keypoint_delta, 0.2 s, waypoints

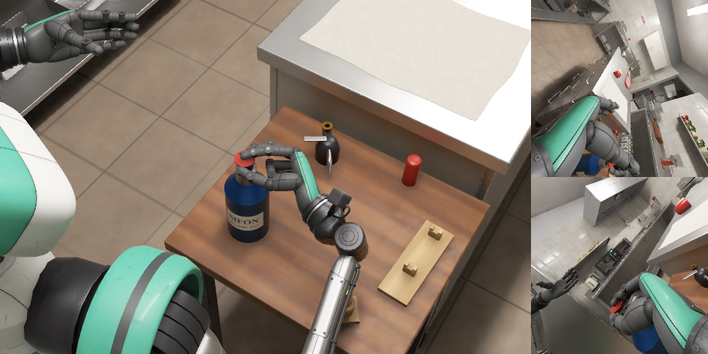R -33 930 727, -97 2 24, 23 -10 97, 16, tips 15 28 125, 23 52 125, 6 66 126, -10 42 59, -22 41 54. L -241 752 840, 96 -7 -29, -29 -30 -91, 96, tips 15 12 123, 21 -106 124, 4 -106 125, -13 -107 122, -28 -104 102. Camera 1135, 0 80 60, 100 0 0

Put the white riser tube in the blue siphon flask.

R500501500504499515497502486t500501500i500499500m500499500l501500499
